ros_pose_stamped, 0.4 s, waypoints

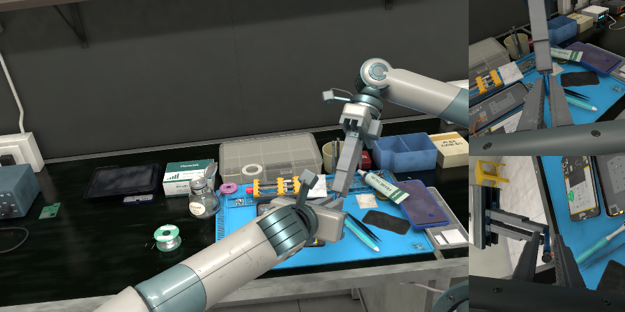R 483 -273 124, -15 75 -64, 13 -63 -77, 22. L 477 -238 111, 18 -89 -42, -98 -20 0, 9. Camera 71 391 690, 63 -58 -51, -72 -68 -12
right_pose: {position: {x: 0.4834, y: -0.2729, z: 0.1238}, orientation: {x: -0.901, y: -0.091, z: 0.039, w: 0.422}}
right_gripper: {position: 0.0224}
left_pose: {position: {x: 0.4766, y: -0.2382, z: 0.1105}, orientation: {x: 0.653, y: -0.531, z: 0.418, w: 0.341}}
left_gripper: {position: 0.0094}

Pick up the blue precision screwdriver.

right_pose: {position: {x: 0.4838, y: -0.2728, z: 0.1235}, orientation: {x: -0.901, y: -0.091, z: 0.039, w: 0.422}}
right_gripper: {position: 0.0004}
left_pose: {position: {x: 0.4764, y: -0.2383, z: 0.1106}, orientation: {x: 0.653, y: -0.531, z: 0.418, w: 0.341}}
left_gripper: {position: 0.0000}
